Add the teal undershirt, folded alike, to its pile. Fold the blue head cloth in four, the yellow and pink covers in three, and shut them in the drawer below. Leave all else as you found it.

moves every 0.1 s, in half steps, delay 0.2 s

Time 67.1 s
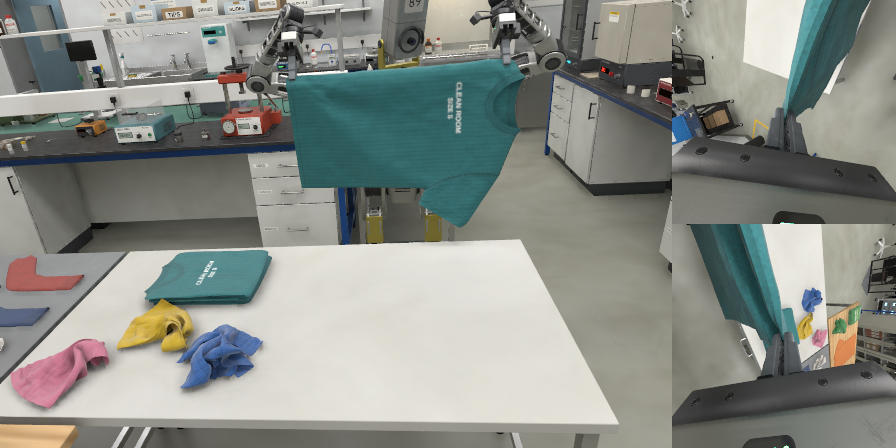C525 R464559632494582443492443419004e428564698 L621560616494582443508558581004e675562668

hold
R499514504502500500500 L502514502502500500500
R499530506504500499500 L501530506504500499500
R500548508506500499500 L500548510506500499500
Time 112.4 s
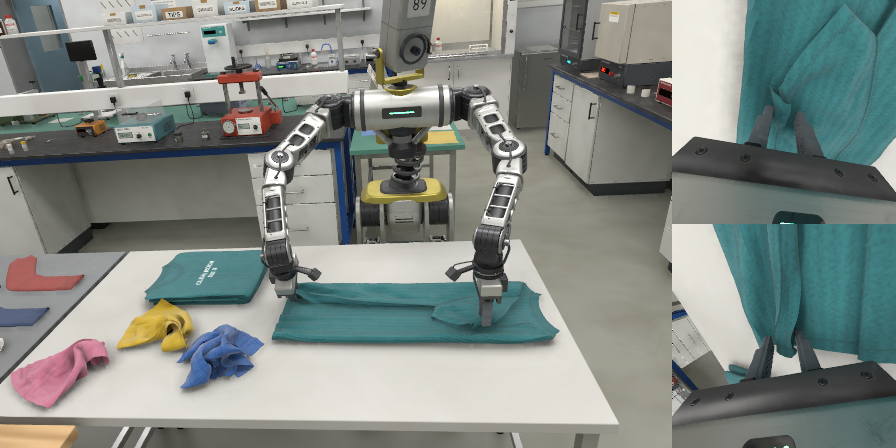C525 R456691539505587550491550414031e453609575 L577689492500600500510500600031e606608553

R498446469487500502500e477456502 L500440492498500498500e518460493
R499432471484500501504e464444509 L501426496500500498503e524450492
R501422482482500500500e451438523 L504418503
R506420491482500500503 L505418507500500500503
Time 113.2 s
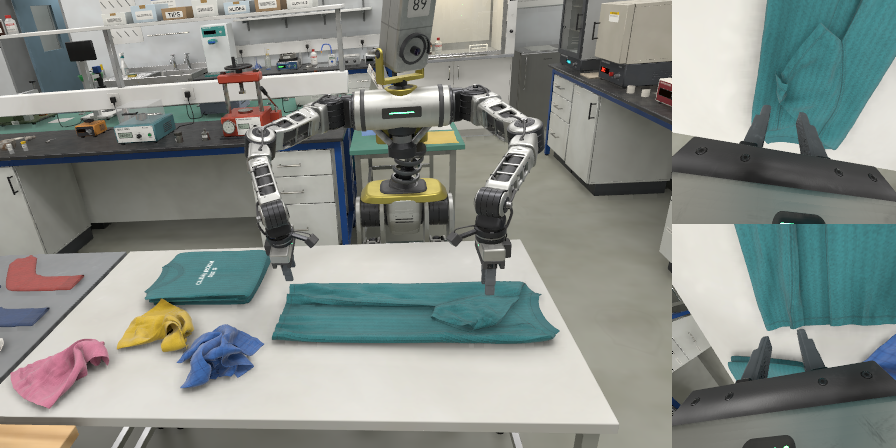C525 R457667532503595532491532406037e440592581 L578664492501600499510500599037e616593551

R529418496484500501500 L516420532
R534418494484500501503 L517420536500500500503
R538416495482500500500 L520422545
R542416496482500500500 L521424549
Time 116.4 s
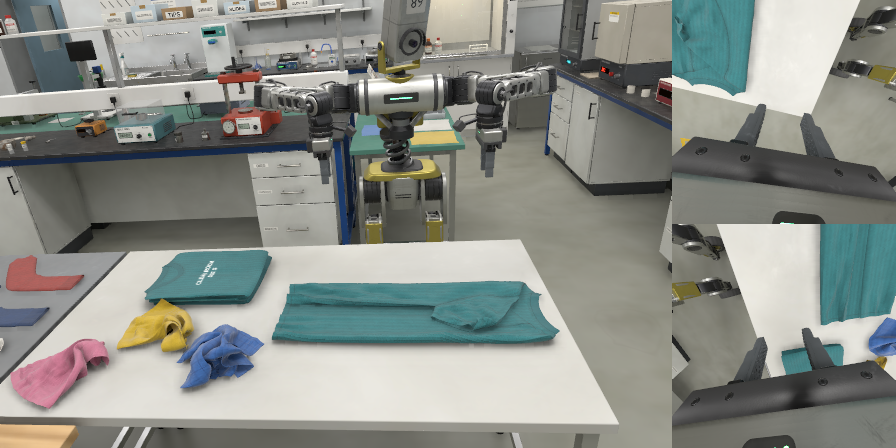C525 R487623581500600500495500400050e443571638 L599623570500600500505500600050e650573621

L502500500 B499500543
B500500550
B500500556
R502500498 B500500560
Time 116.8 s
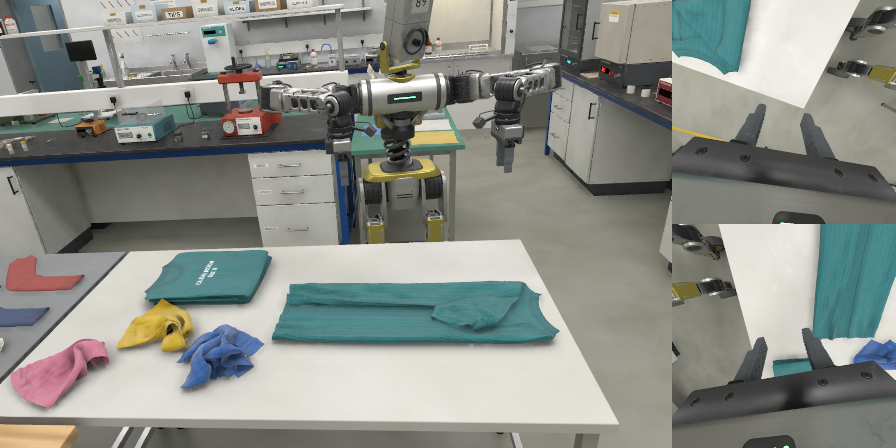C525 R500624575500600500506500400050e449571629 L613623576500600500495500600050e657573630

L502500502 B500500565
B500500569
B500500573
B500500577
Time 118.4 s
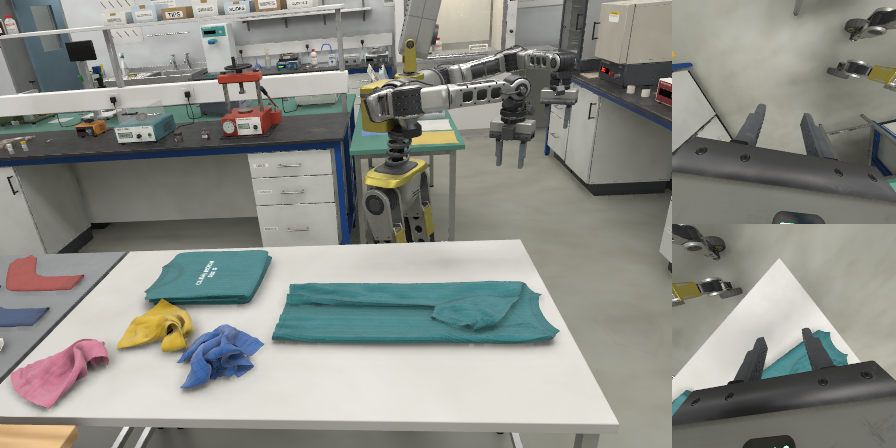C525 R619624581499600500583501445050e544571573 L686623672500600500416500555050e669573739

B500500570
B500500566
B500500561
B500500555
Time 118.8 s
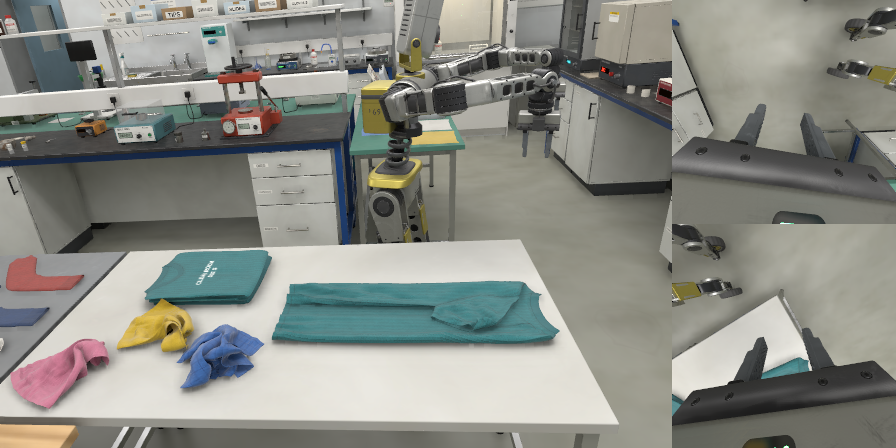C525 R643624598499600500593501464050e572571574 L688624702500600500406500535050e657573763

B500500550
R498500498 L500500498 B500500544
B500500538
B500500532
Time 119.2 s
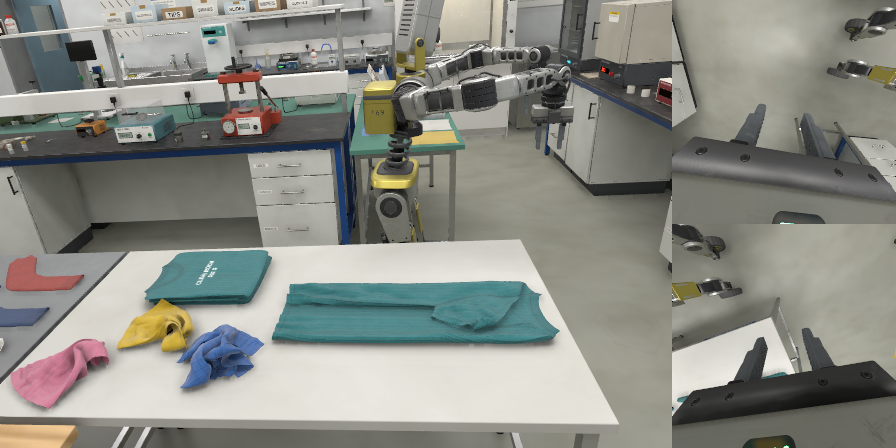C525 R658624614499600500598501480050e593571579 L685624723500600500402500520050e644573780

B500500525
L500500498 B500500518
B500500511
R498500498 L500500498500502500500
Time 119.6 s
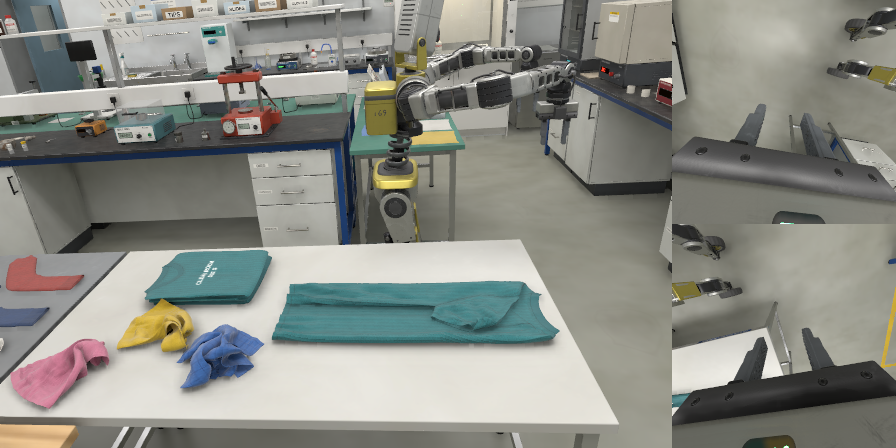C525 R665624624500600500599500489050e605571584 L682624736500600500401500510050e635573789

B505500501
B513500500
B523500500
B532500500
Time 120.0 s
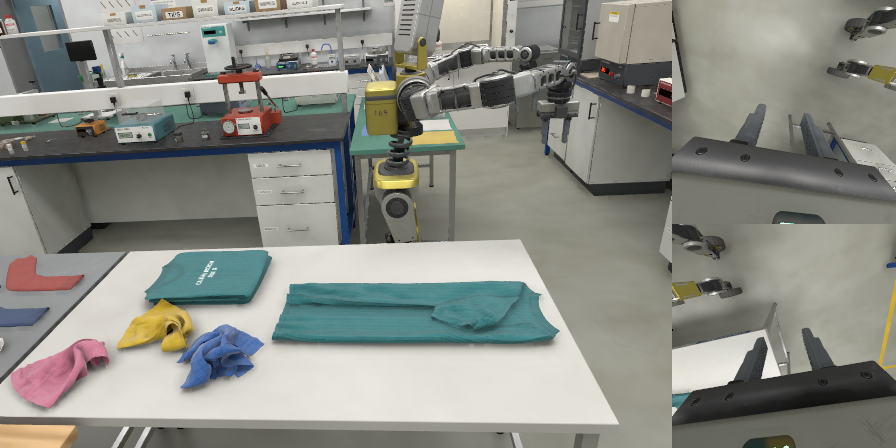C525 R666623625500600500599500490050e607571584 L683623736500600500401500510050e634573790

B540500500
B548500500
B555500500
B560500500
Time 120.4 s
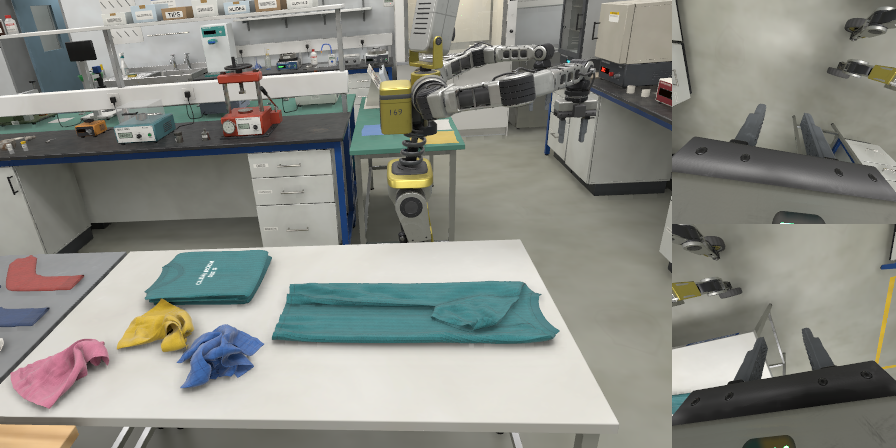C525 R681623623500600500599500490050e619571583 L698623735500600500401500511050e647573789

B564500500
B567500500
B569500500
B570500500
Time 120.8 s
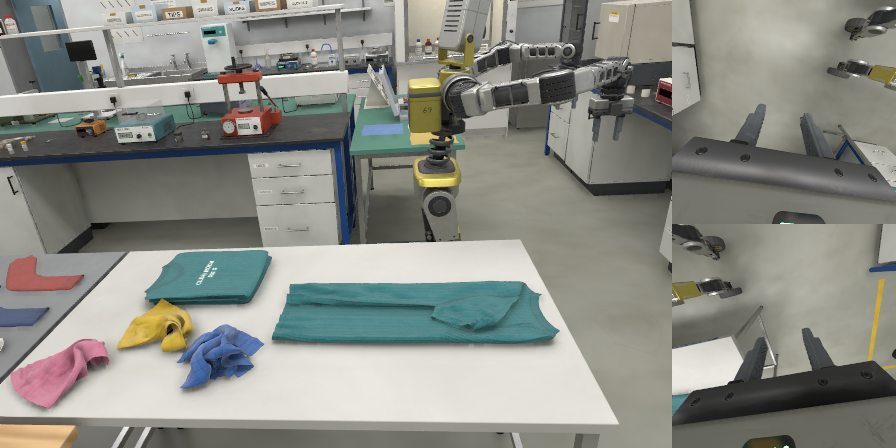C525 R711623620500600500599500490050e652571579 L728623731500600500401500511050e680573785

B569500500
B567500500
B564500500
B560500500
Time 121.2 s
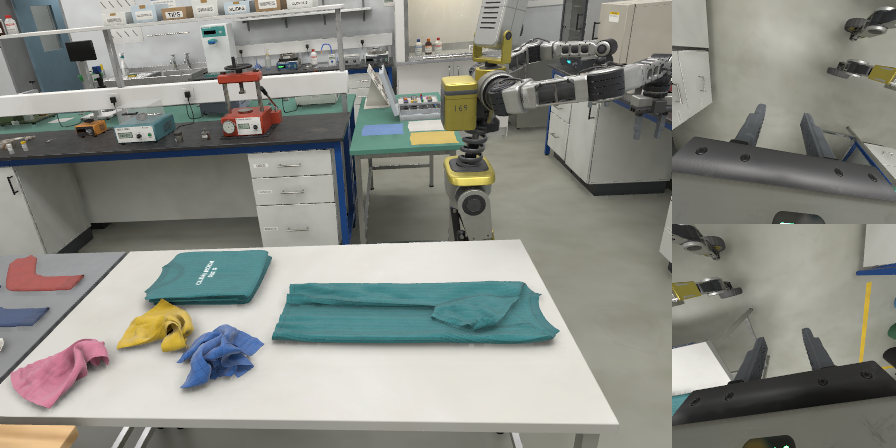C525 R737624617500600500599500490050e674571577 L754624729500600500401500511050e702573782

B554500500
B547500500
B540500500
B532500500
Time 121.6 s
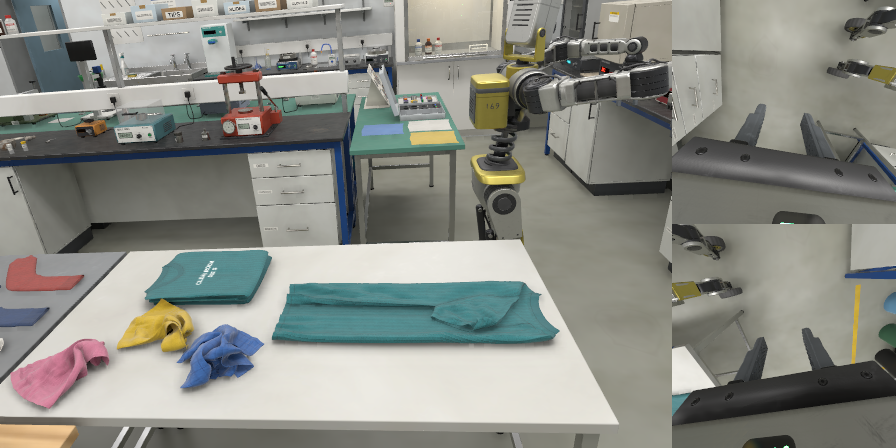C525 R762624614499600500599501490050e700571574 L779624726500600500401500511050e728573780

B523500500
B513500500
hold
B503500496
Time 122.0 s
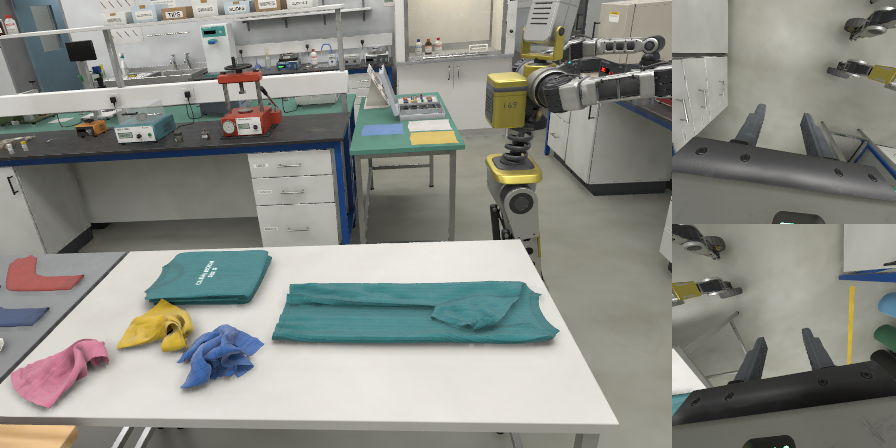C525 R775624613499600500599501490050e716571572 L792624724500600500401500511050e744573778

L498498500 B507500489
B513500482
B518500475
L500500498 B522500469
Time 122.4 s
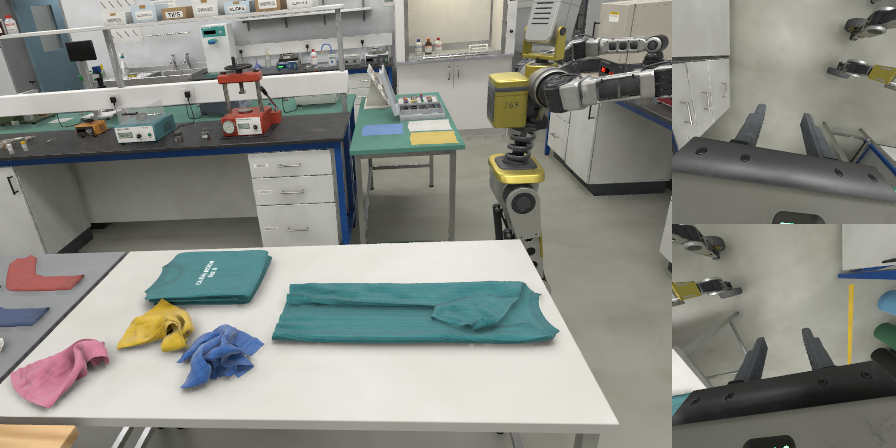C525 R776623609500600500599500487050e715571570 L796623720500600500401500513050e749573775

R498500498 L500500498 B526499462
B531499456
B535498450
B538498445
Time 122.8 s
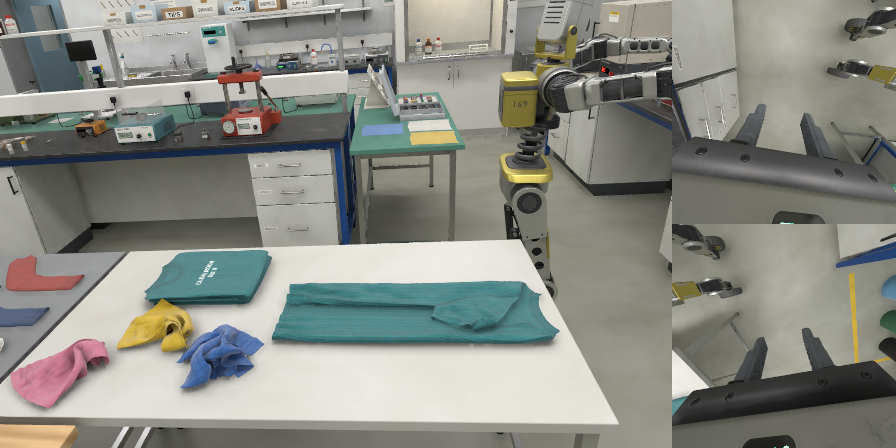C525 R777623596500600500597500476050e713571563 L809623704500600500403500524050e769573763

L500500498 B542498440
B545498435
B548497431
B550496427
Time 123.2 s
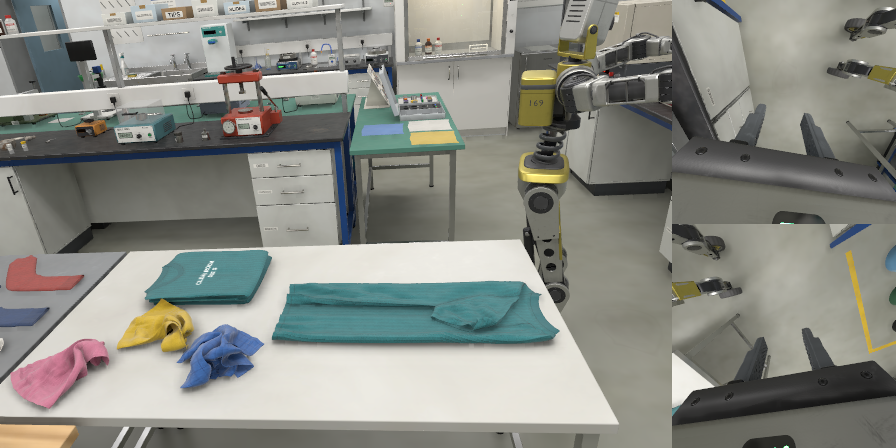C525 R777623577500600500592500462050e709571556 L826623678500600500408500539050e791573747

R498500498 B553496424
B555496421
B556496418
B557495416
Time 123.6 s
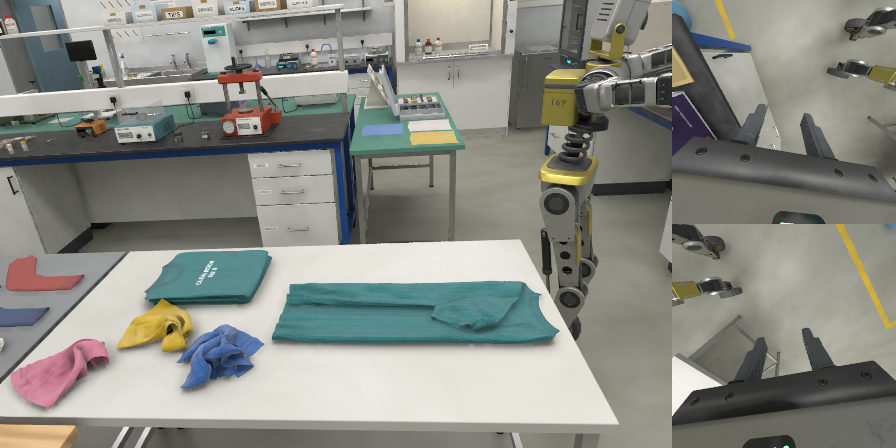C525 R772623549500600500582500442050e702571544 L842623637500600500419500558050e823573713

L498500498 B558495415
B559495415
B559496415
B559496415
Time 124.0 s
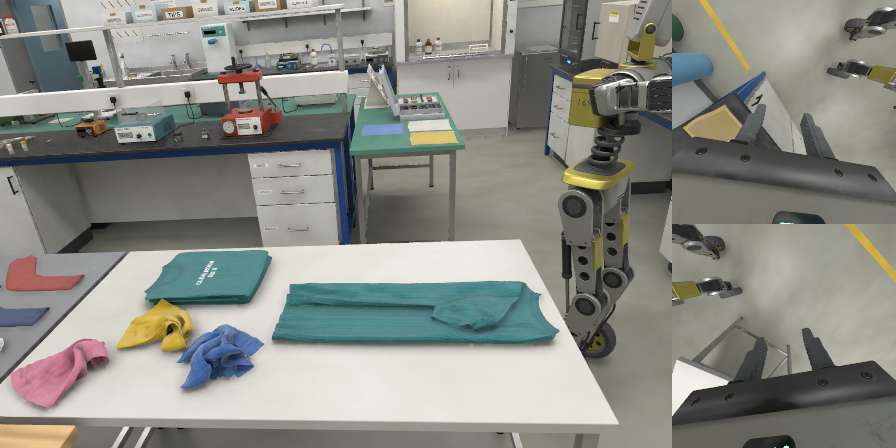C525 R759623520500600500564500424050e689571533 L848623588500600500436500577050e848573667

B558496416
B557495418
B555496420
B553496423
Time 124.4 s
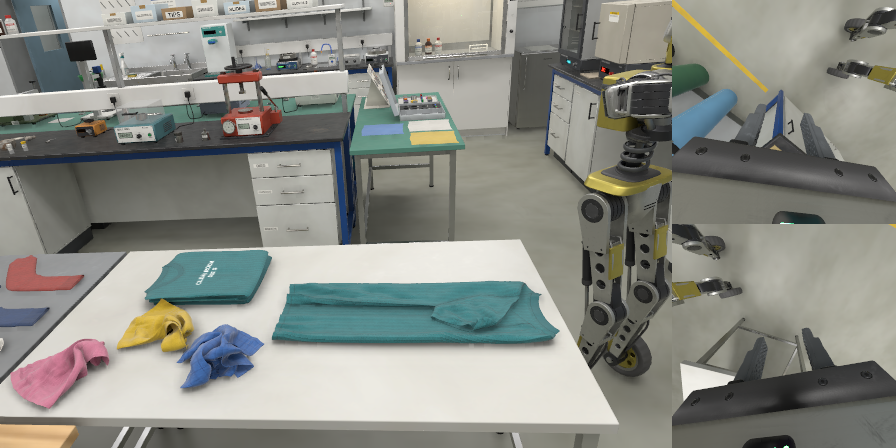C525 R736623493500600500540500409050e671571524 L841624533500600500460500592050e864573601

B551496426
B549497429
B546497433
B542498438
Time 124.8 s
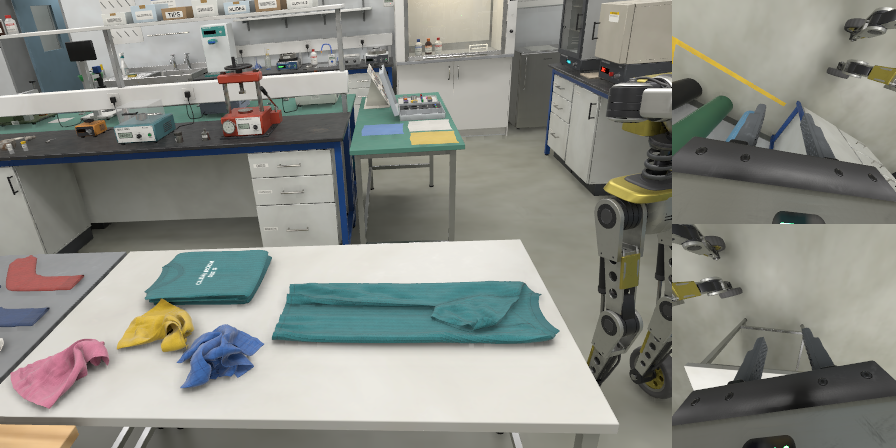C525 R715623478500600500521500402050e660571522 L827624496500600500479500598050e863573564

B539498444
L502498502 B535498449
R502500500 L502500502 B532499454
B527499460
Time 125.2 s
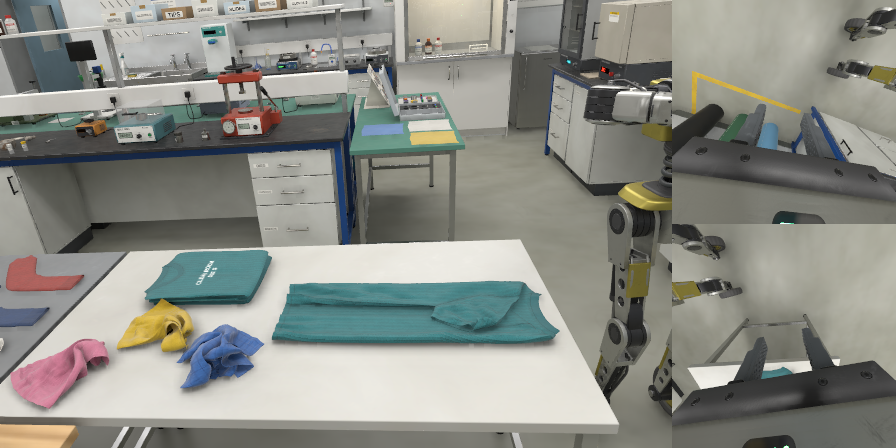C525 R695623468500600500503500400050e648571522 L807624466500600500497500600050e855573525

B523499467
B518499474
B514500480
R502500500 L502500500 B509500486
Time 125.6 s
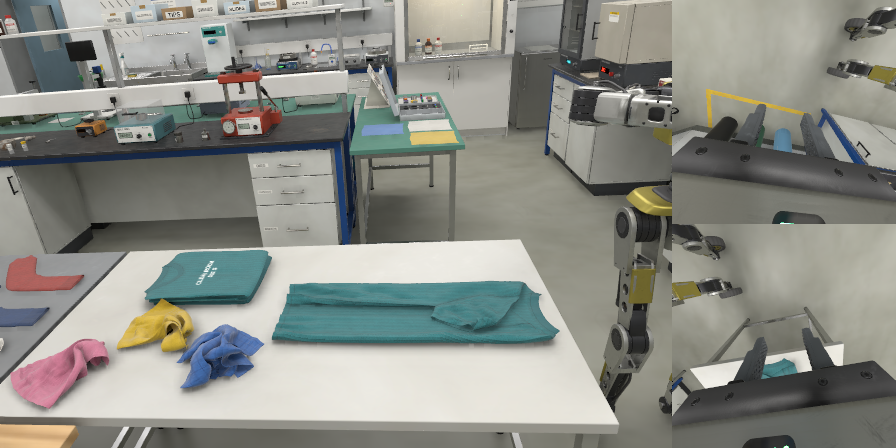C525 R680624464500600500491500400050e639571523 L791624448500600500509500600050e845573497

L504498503 B505500493
B505500499
B514501501
L500502498 B527500500
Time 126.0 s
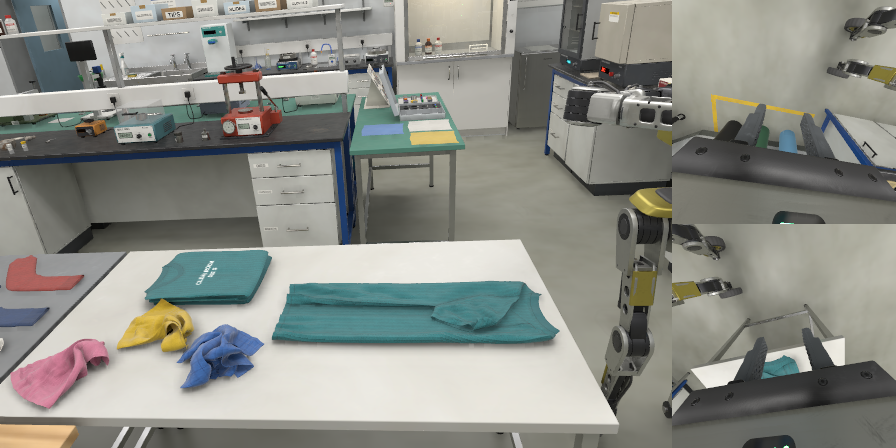C525 R677624463500600500489500401050e637571523 L788623445500600500512500599050e842573492

B540500500
B551500500
B558500500
B562500500
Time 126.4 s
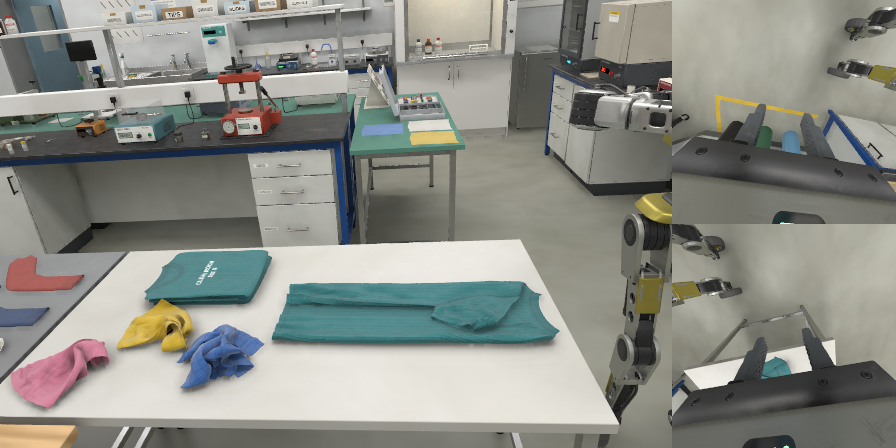C525 R676624450500600500489500401050e636571513 L787623433500600500512500599050e842574483

R500500498 B564500500
B563500500
B559500500
B553500500
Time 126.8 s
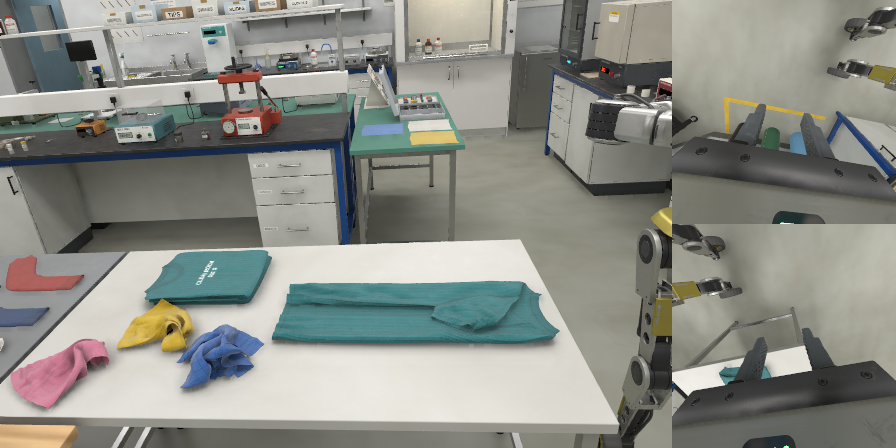C525 R672624420500600500489500401050e632571480 L783624402500600500512500599050e838574450

B544500500
B532500500
B520500500
B508500499
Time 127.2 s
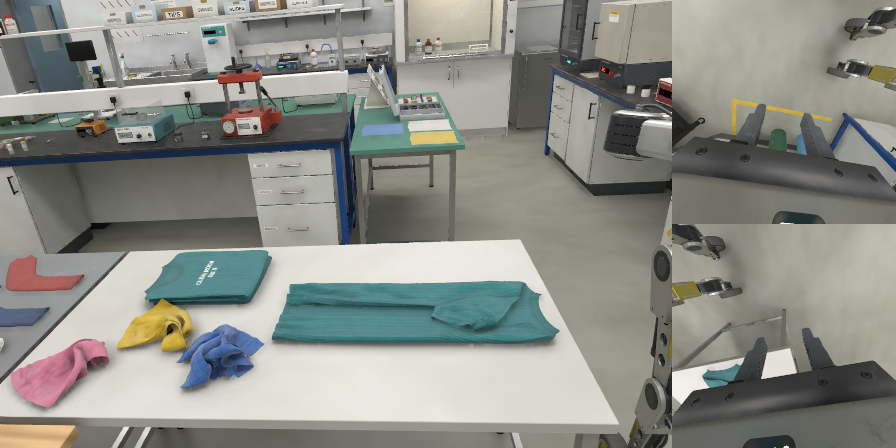C525 R670624402500600501489501401050e630571464 L781624384500600500512500599050e836574433

B501500496
B500500490
B502500483
B503500475
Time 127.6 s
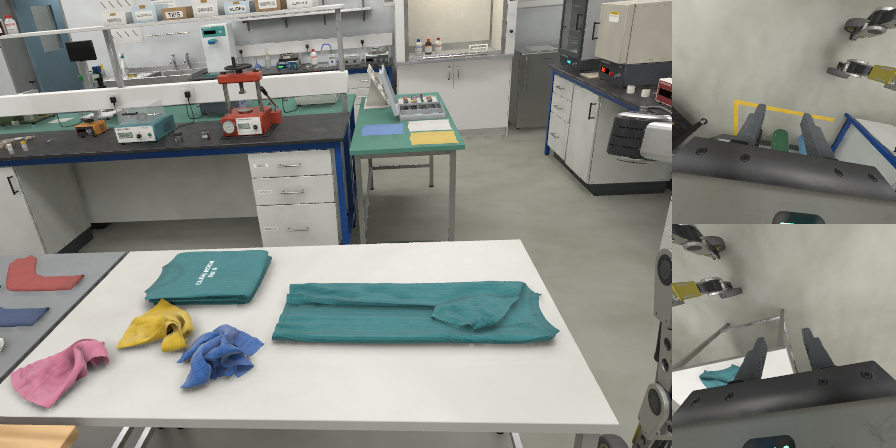C525 R669623399500600500488500401050e629571459 L780624381500600500512500599050e835574428

R498502500 L498500498 B505500469
B506500462
L498500500 B507500456
R498500500 B507499450
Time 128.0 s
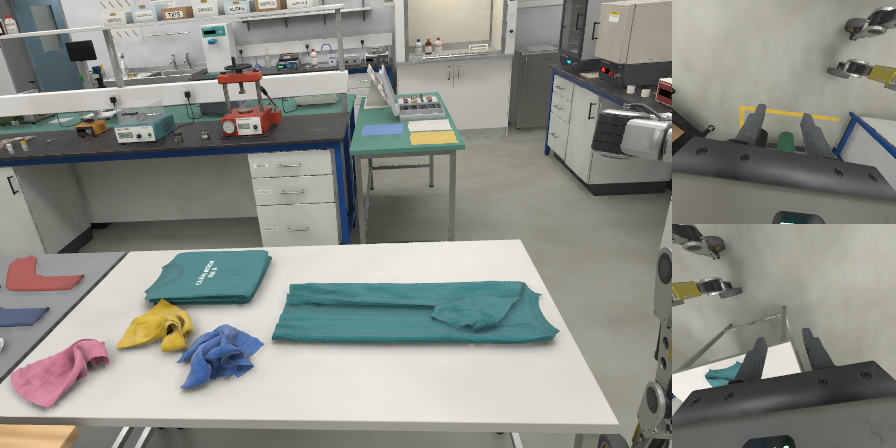C525 R660623404500600500480500402050e626571466 L769623376500600500520500598050e828574421

L498500500 B508499445
B508500440
B509500435
R500500500 B510499431
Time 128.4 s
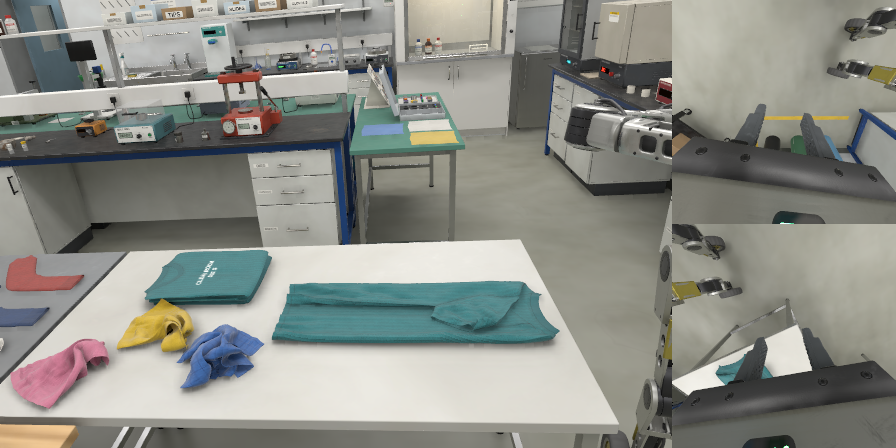C525 R643623415500600500465500406050e620571481 L747623371500600500535500594050e813573406

B511499427
L498500502 B511499423
B511499420
B511499419
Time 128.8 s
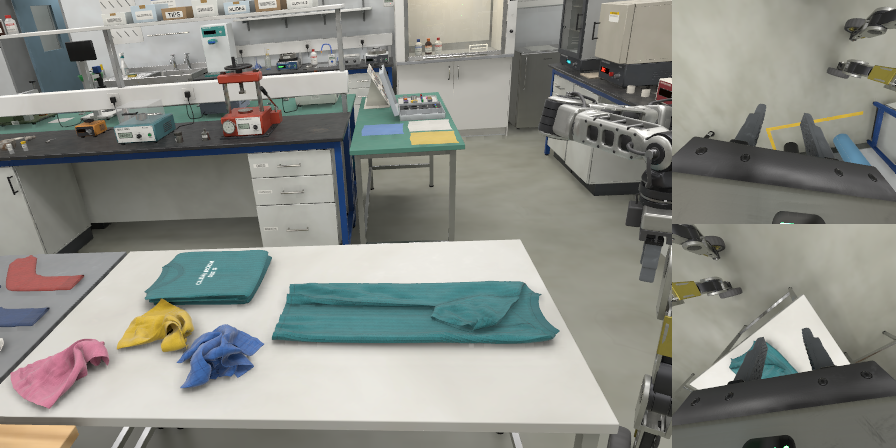C525 R625624434500600500446500416050e615571502 L716624369500600500554500584050e790573390

R500500502 B511499417
B511499415
B512499415
B512499415
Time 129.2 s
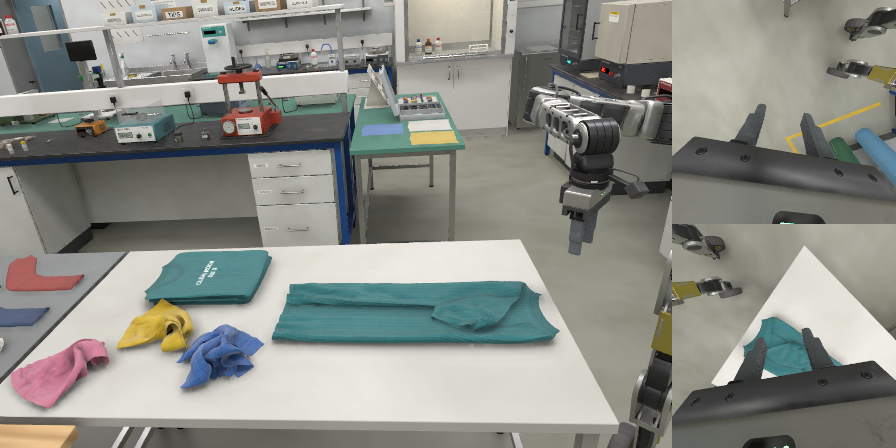C525 R607624465500600500425500434050e617571536 L677624376500600500575500566050e749573375

B512500415
B512500416
B511499418
B511499421
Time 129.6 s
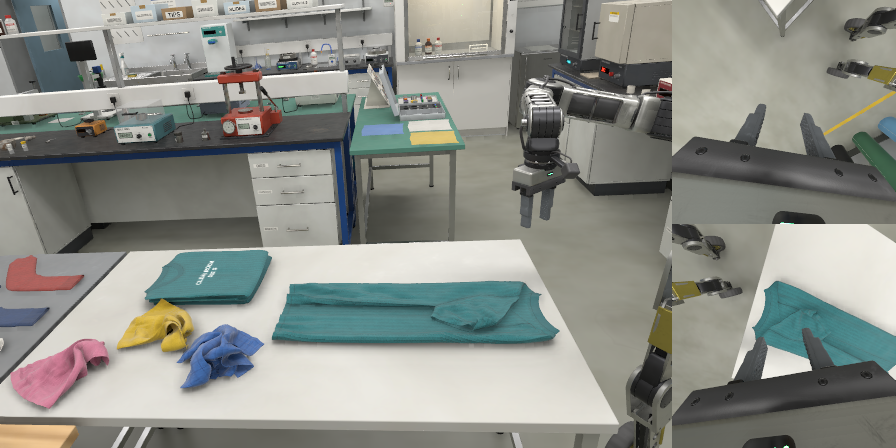C525 R599624495500600500411500455050e627571562 L644624392500600500589500545050e713573373

B511499424
B510499427
B510499430
B509500435
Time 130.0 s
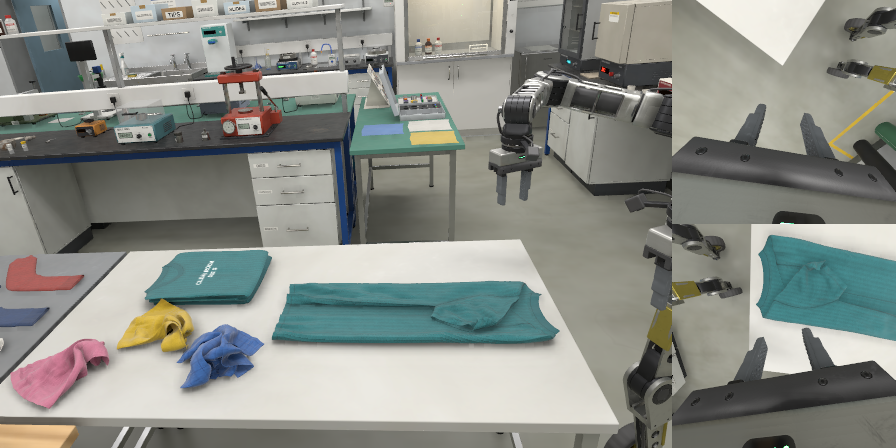C525 R598624521500600500403500474050e637571578 L621624411500600500597500526050e689573377

B508500440
R500500498 B508500445
R500500498 B507499450
B506499456
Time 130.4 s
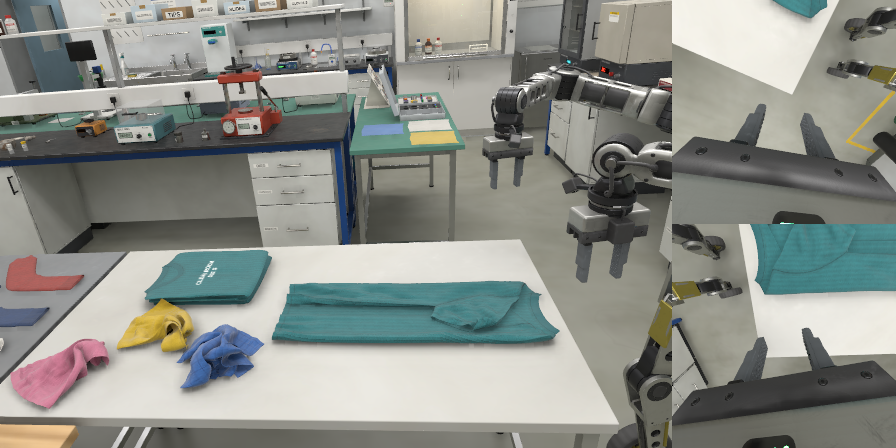C525 R602624545500600500400500493050e652571594 L604624432500600500600500507050e663573386

L500500498 B505500462
B504500469
B504500476
B503500483
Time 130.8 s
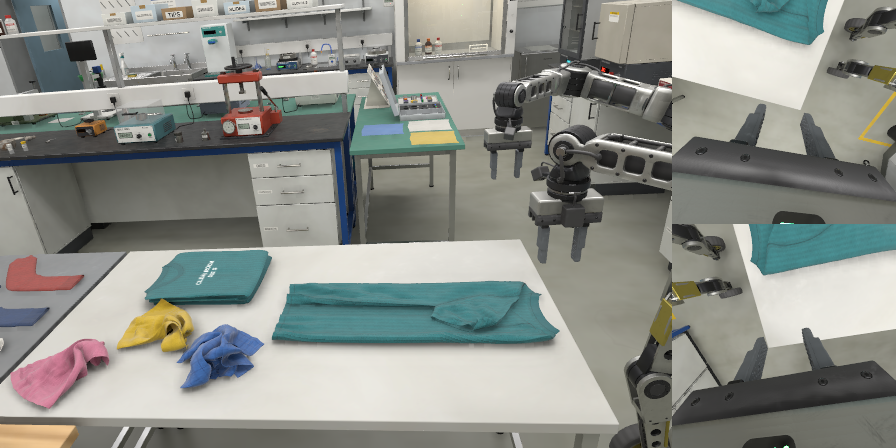C525 R607624560500600500400500506050e663571602 L595623448500600500600500494050e646573395

R498500498 L500500498e500492502 B502500489
hold
hold
hold
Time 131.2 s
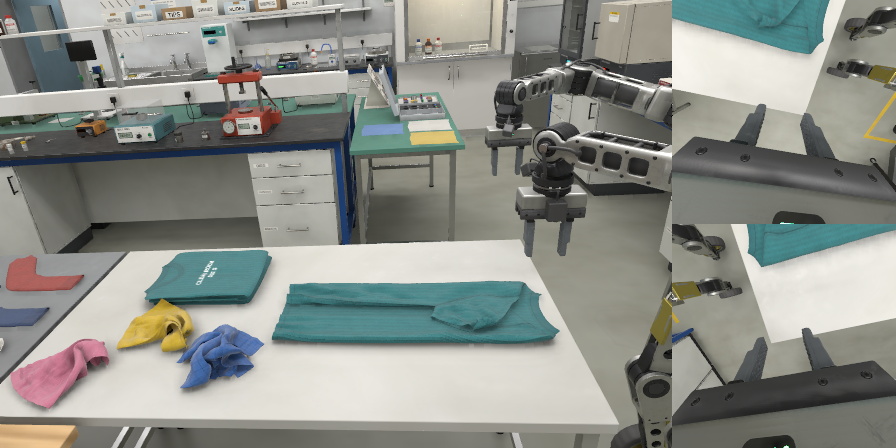C525 R609624565500600500401500510050e668571606 L592624454500600500599500489050e640573400

hold
hold
R500504500 L500504500
R500516500e500516500 L500516500e500516500
R500532500e500534500 L500532500e500534500
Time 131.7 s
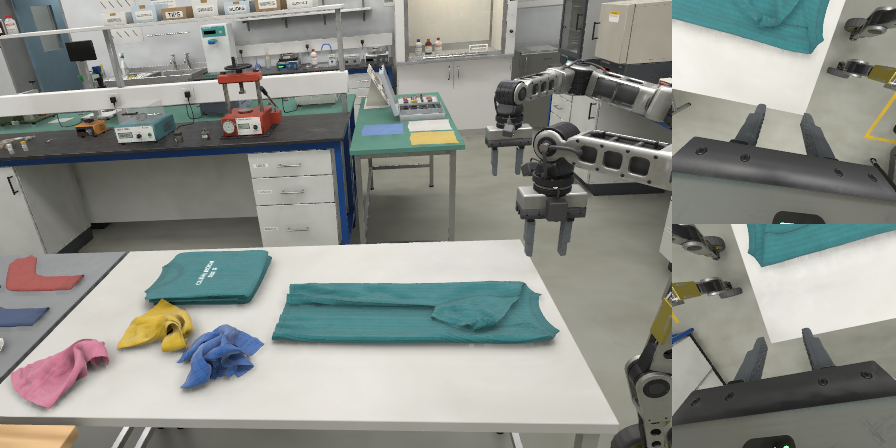C525 R609624565500600500401500510050e668571605 L592624453500600500599500489050e640573400

R500546500e500544500 L500546500e500544500
R500554500e500548502 L500554500e500548500
R500552500e500546502 L500552500e500546500
R500542500e500542500 L500544500e500542500
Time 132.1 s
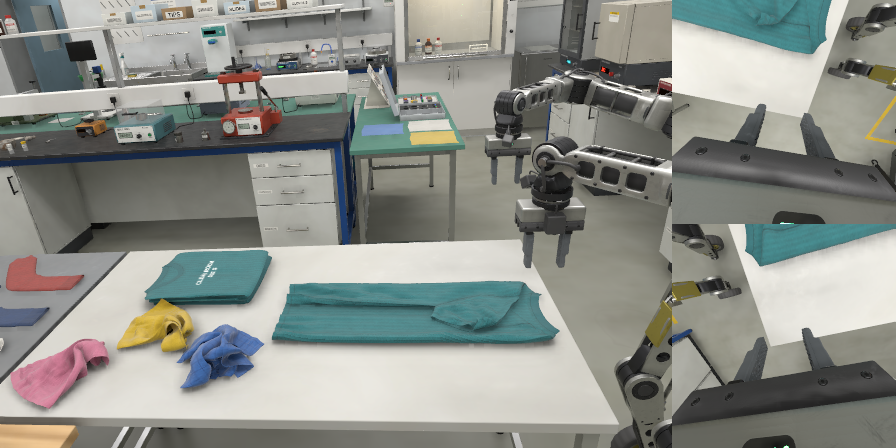C525 R609632565500600500401500510050e668577606 L592631453500600500599500489050e640579400

R500540500e500542500 L500540500e500542500
R500542500e500542500 L500540500e500542500
R498540500e500540500 L498538500e500540502
R500538500e500540500 L500540500e500540502
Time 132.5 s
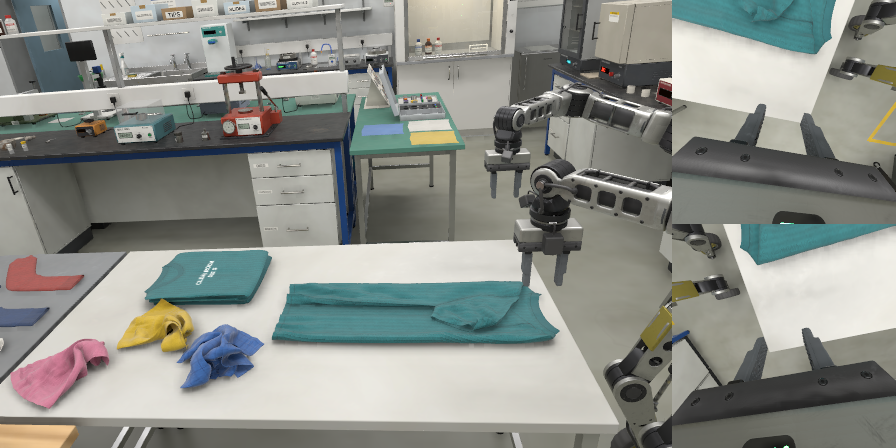C525 R609643565500600500401500510050e668589606 L592643453500600500599500489050e640591400

R500534500e500540500 L500536500e500540502
R500522500e500530500 L500522500e500530502
hold
R500500500
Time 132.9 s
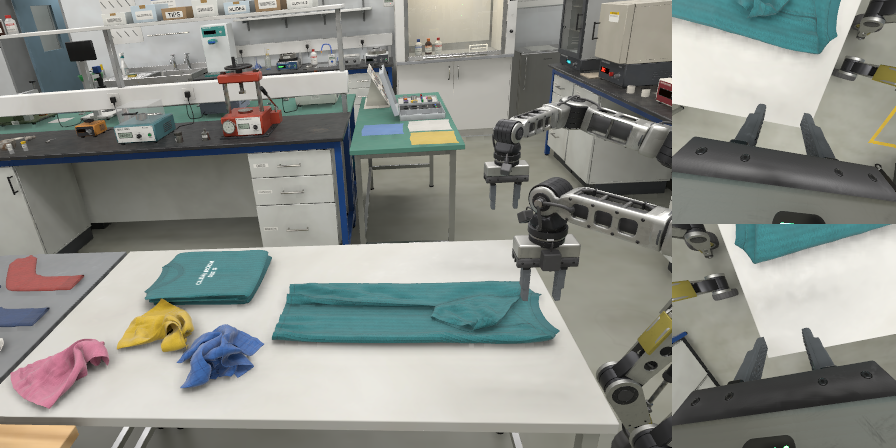C525 R609650565500600500401500510050e668597606 L592650453500600500599500489050e640599400

hold
hold
hold
R501512486 L506512511
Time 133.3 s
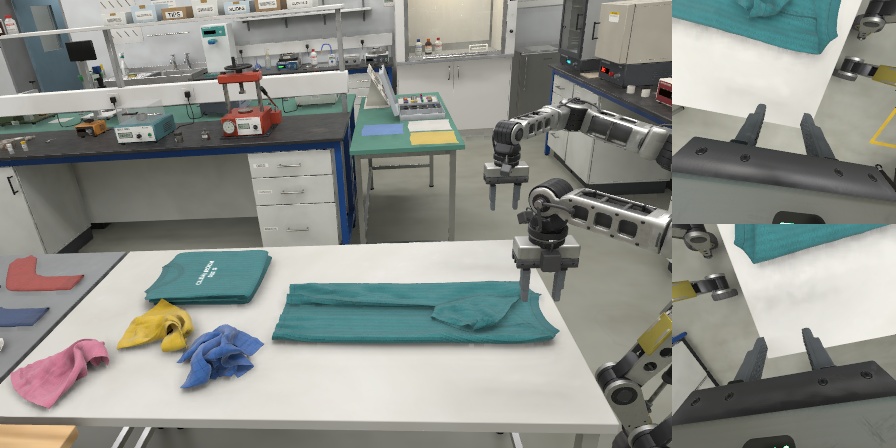C525 R609650565500600500401500510050e668597606 L592649453500600500599500489050e640599400

R502522470500500500497 L514524523500500500497
R503536452 L519536536
R504544440500500500496 L523544547
R505548434 L527548552
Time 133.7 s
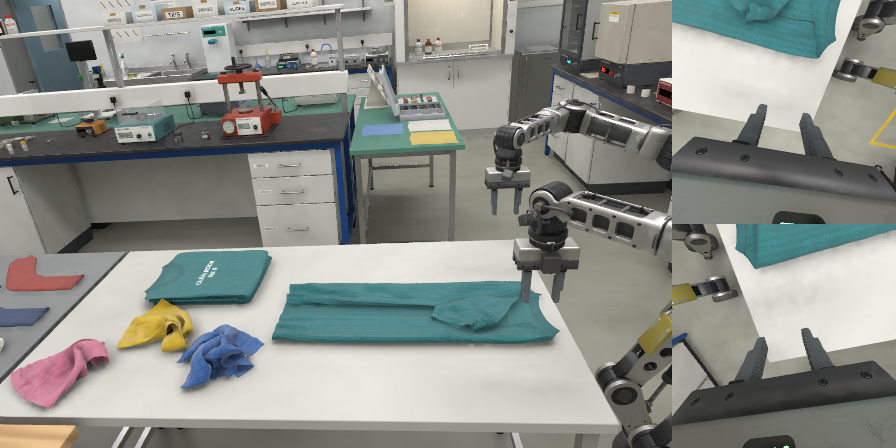C525 R609653561500600500401500510047e667598605 L594653457500600500599500489047e639599400

R503548433 L529550552500498500496
R503548431e466514465 L529550552
R505548434500500500497e468510463 L527548550e484512530
R504544440 L524542545
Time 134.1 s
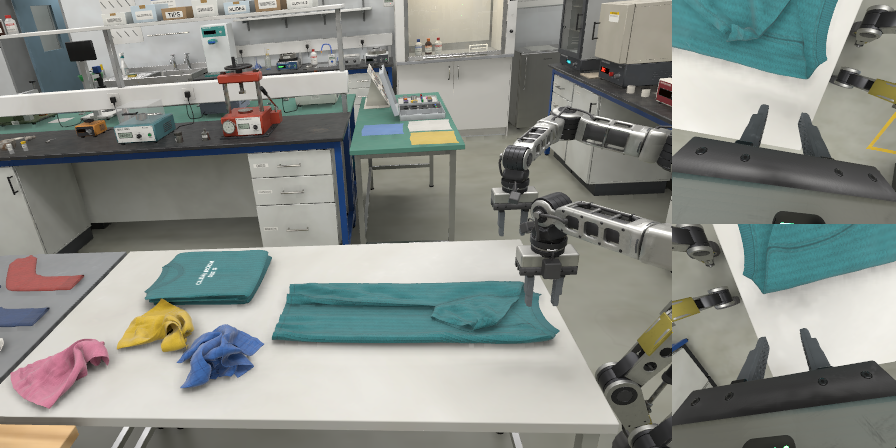C525 R610663546501600500401501510045e660601599 L599663468500600500600500490043e636603405

R504536448 L521536541
R502528460 L516530532
R501520474 L512520521500500500497
R500510488 L506510509
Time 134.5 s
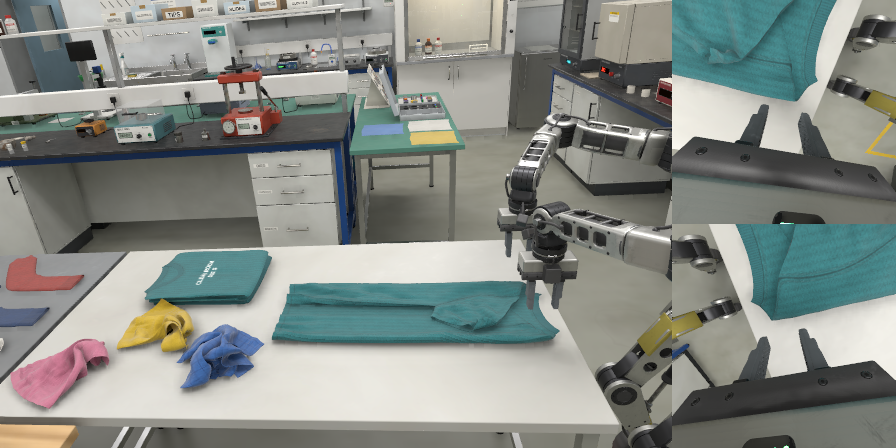C525 R611672534501600501401501510042e653604591 L604672477500600500600500490043e633606411

hold
R500500500
hold
L500500500
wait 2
R500514498 L502514502
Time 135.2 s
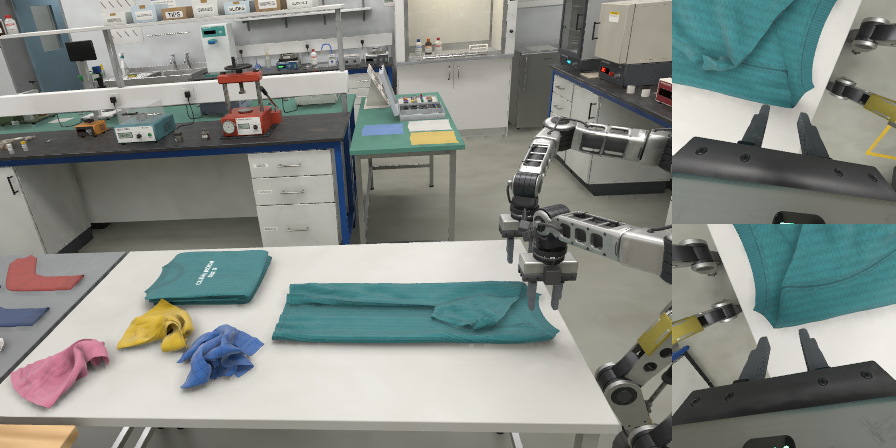C525 R611674531500600500401500510042e652605589 L605674479500600500600500490040e632608413

R503532494 L503530505500500498503
R503550493 L503550507
R503560493500498502503 L505560507500500500505
R504562491e494522491 L507560507
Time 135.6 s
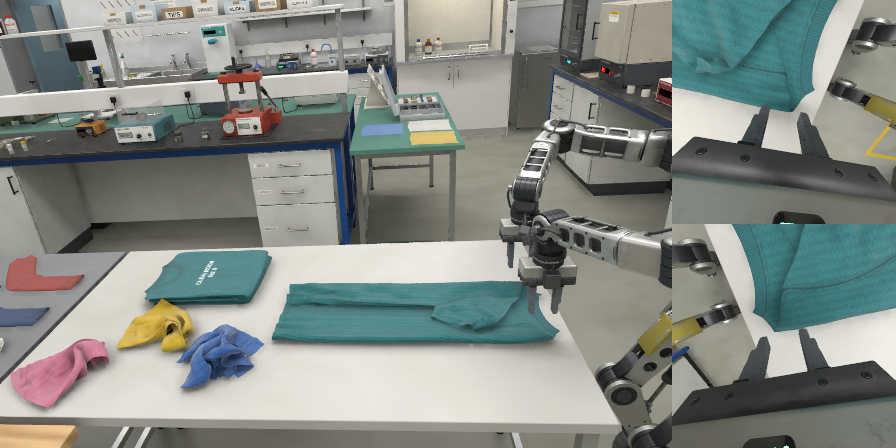C525 R611678531501600500401501510042e651607588 L606678480501600500600499490043e632609414

R504554491 L507552507e498524508
R503538494e493516493 L503540505e498516508
R503526496e498520498 L501528504e499508506
R502516498 L502516500
